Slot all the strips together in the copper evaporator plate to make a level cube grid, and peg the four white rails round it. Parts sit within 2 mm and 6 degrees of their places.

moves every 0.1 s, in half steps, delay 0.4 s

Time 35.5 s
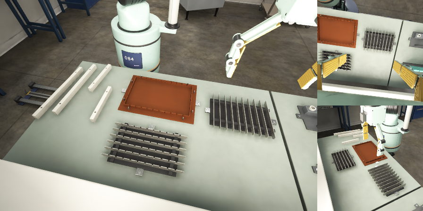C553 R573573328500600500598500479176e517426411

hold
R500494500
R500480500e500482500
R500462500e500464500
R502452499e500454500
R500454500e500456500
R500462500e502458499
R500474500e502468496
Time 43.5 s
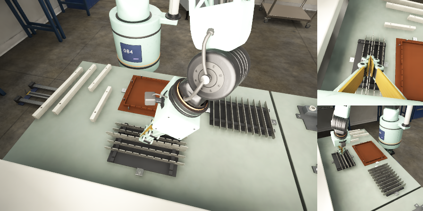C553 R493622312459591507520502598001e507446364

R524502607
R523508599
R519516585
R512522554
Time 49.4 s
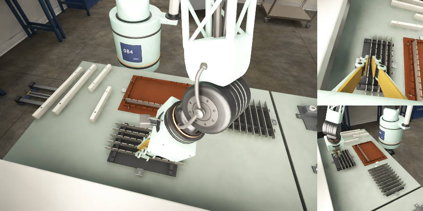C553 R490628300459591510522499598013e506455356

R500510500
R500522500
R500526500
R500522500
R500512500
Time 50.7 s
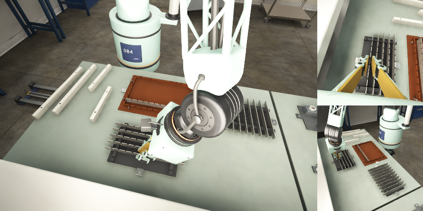C553 R490633300459591509522500598013e507458354

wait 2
R500478500
R501458504
R508446529
R513452558
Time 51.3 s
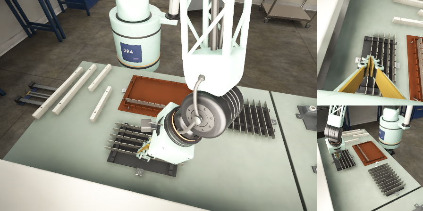C553 R490633300459591509522500598001e507458354

R520468586
R522484601
R522498608
R523500612
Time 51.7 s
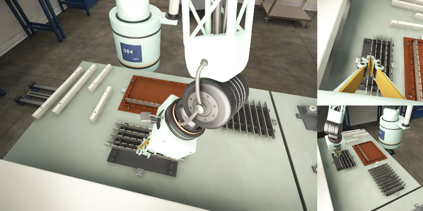C553 R490627302459591509521500598001e506452358

R525500611
R525500611
R523500609
R522504608
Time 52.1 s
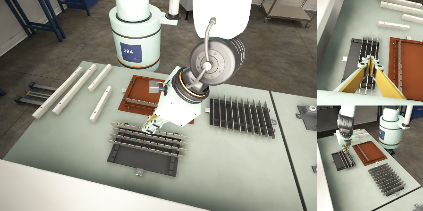C553 R495622322459591507521502598001e510442369

R522510598
R519516585
R511522555
R505524529
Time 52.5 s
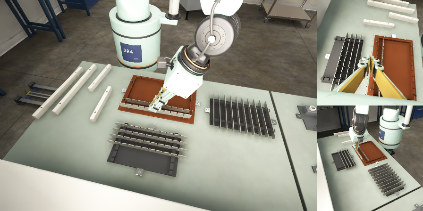C553 R500622345458591507521502598001e517436378

R502518509
R501512502
R500506500
R500504500
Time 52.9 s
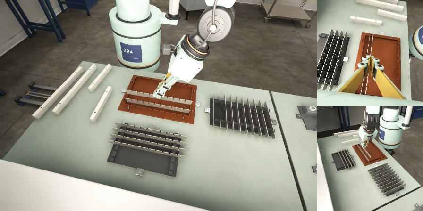C553 R503625362458591507521502598001e524435383

R500502500
R502502499
hold
R500500500
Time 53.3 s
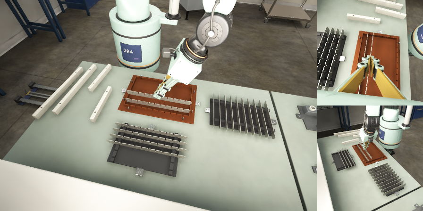C553 R504628363459591510522500598001e525437381

hold
R500500500
hold
hold
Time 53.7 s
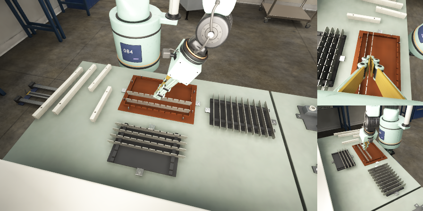C553 R504629363459591509522500598001e525437380

R500502500
R502504499499500498500
R502506499
R501508502500500497500
R500510500499500496500
R500510500
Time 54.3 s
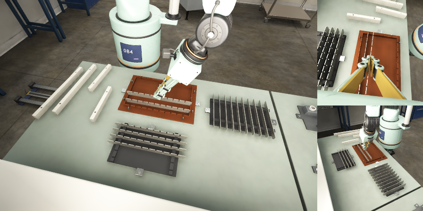C553 R504629363459591509522500598001e525438380

R498508501
R496508501
R493506501
R496508501501500502500
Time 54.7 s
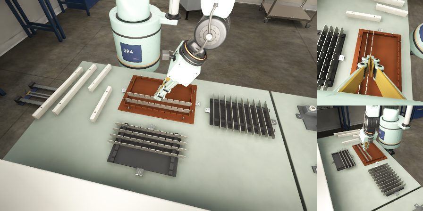C553 R504631363460591509522500598001e525438379

R500508500501500504500
R503510500501500504500
R503508500500500503500
hold
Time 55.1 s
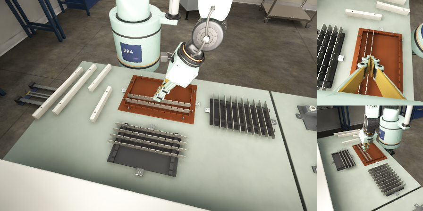C553 R503633363461592509522500598001e524440378

hold
R500502500500500500510
R500500500500500500507
hold
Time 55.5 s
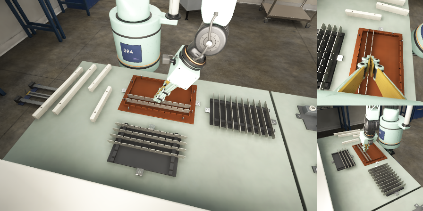C553 R504634363459591509522500598001e527442377

hold
hold
hold
hold
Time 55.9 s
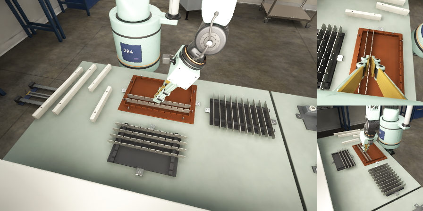C553 R504634363458591509522500598014e527442377

hold
hold
hold
hold
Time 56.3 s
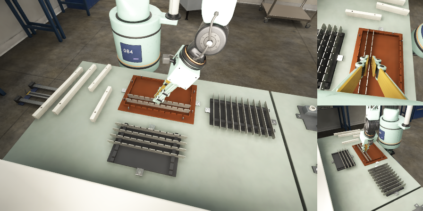C553 R504634363458591509522500598013e527442377

hold
R500482500
R499464496
R493452475
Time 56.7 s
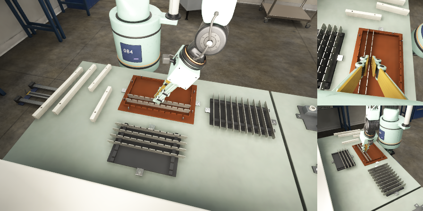C553 R504634363458591509522500598013e527442377

R489452448
R483466421
R478484408
R476498399
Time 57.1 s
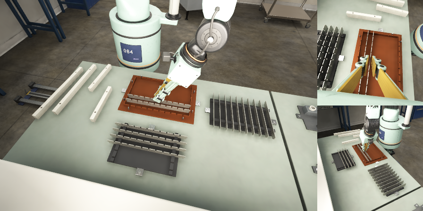C553 R504630363459591509522500598013e526439379

R477500398
R477500398
R476502396
R476502399
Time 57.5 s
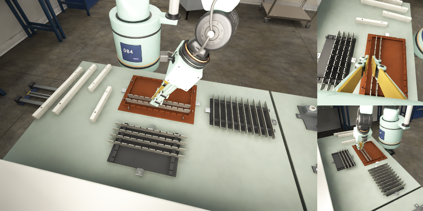C553 R501623349459591510522500598013e517436378

R477504401
R480510411
R483514427
R487520452
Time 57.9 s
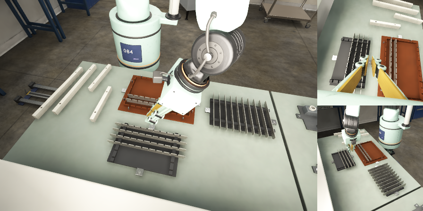C553 R496623327459591511522498597013e511442370

R494522477
R498518491
R499510498
R500504500497498500500
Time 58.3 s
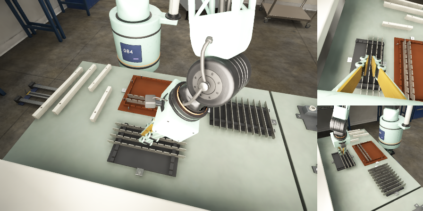C553 R492624309459591511523498597013e507449362

hold
hold
hold
R499512498
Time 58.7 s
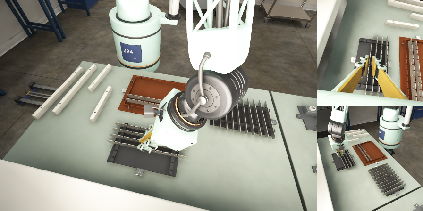C553 R491628306458590510522500598013e508452359

R499522498
R499528498
R500522500
R500512500
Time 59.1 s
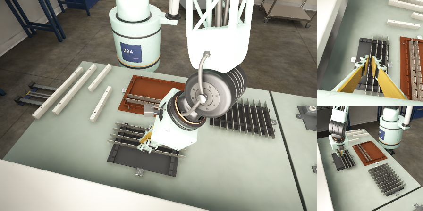C553 R491628306459591509521500598013e508452359

hold
hold
R500500500500500500487
hold
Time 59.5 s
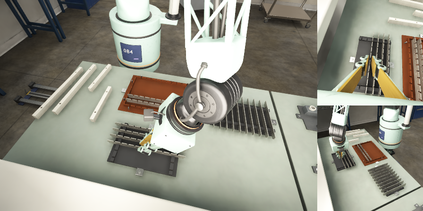C553 R491633306458591509521500598013e508455357

hold
hold
hold
hold
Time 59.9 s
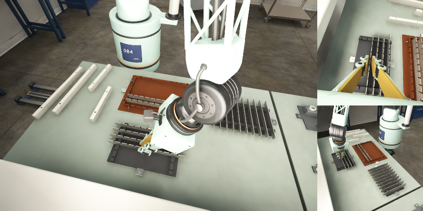C553 R491633306459591509521500598013e508455356

hold
hold
R500480500
R501458504
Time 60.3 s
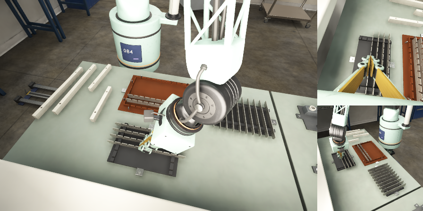C553 R491633306459591509521500598001e508455356

R507444528
R513450558
R520468586
R524486604
R523500609
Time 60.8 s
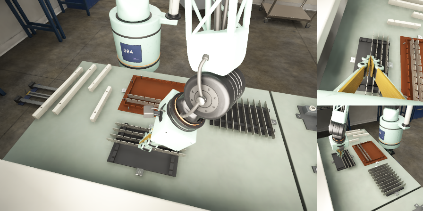C553 R491628307459591509521500598001e508453359

R525500611
R523500609
R523500609
R523502609
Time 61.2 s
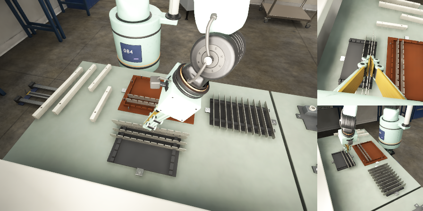C553 R495622325458591507520502598001e511442369

R523504609
R522508601
R518516583
R512522554
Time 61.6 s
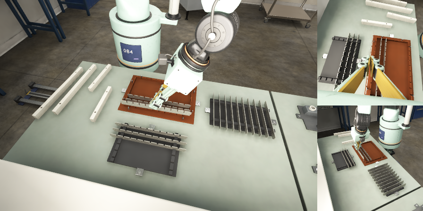C553 R500622348458591507520502598001e517436379

R505524529
R500520510504504499500
R500512503
R502504499
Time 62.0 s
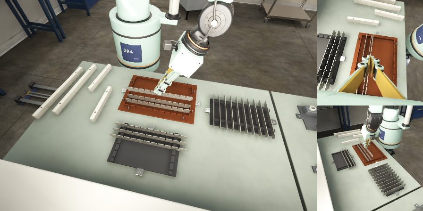C553 R504624367458590507520502598001e525433386

R502504499
hold
R500502500
hold
